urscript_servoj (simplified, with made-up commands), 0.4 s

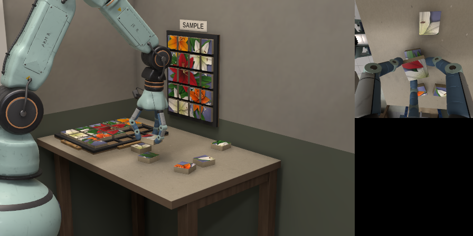R joints 8 12 116 6 46 19, 377 -38 81, -7 7 -100, 85 -51 -10, 56, tips 0 -35 147, 31 18 147, -32 18 146. Torso joints 208. Base. Camera -568 -1232 542, 64 72 -26, 75 -67 -1
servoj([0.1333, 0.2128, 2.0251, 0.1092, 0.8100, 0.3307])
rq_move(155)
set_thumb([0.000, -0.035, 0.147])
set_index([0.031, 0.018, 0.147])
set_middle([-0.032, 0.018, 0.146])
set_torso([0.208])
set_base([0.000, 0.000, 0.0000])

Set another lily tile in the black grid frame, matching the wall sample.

servoj([-0.1156, 0.3425, 1.8066, 0.1356, 0.9189, 0.6313])
rq_move(181)
set_thumb([0.000, -0.030, 0.145])
set_index([0.024, 0.014, 0.145])
set_middle([-0.025, 0.014, 0.145])
